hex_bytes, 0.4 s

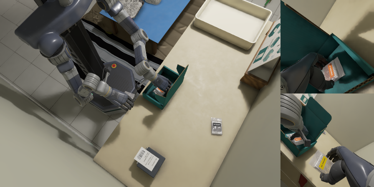R -153 1021 349, 13 99 -5, 92 -14 -37, 52, tips 15 14 124, 21 82 125, 4 82 125, -13 80 121, -27 78 109. L 58 1161 484, 15 96 21, -80 -1 60, 53, tips 14 -14 124, 21 -80 125, 4 -83 125, -12 -76 121, -28 -78 109. Base. Camera 1194, -7 93 36, 100 7 0

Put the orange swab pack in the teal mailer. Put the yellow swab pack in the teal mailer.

8008037FC8008008009C38008008008008008008008008008008008008008008008078048068008008006887F78D281A80678080C80378D80D8007E17FF8017DC800800800800
